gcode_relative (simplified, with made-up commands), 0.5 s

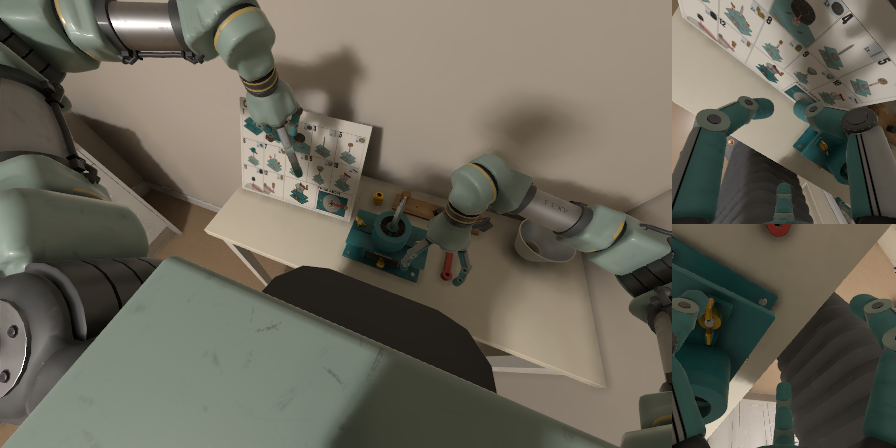R 377 -111 118, -25 -2 -97, -97 -8 25, 129, tips 0 -77 145, 61 35 147, -61 35 147. L 471 304 299, 31 6 -95, 90 -35 28, 78, tips 0 19 146, 17 -10 147, -90 -52 134. Base. Camera 92 27 641, 49 20 -85, 37 -93 0

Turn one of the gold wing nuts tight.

T1 G91 G1 X-12.3 Y-0.2 Z-0.8 A0.0 B0.0 C0.0 S115.3
T1 M100 (thumb) 0.0 6.8 0.5
T2 G91 G1 X0.3 Y-0.2 Z-0.1 A0.0 B0.0 C0.0 S78.5
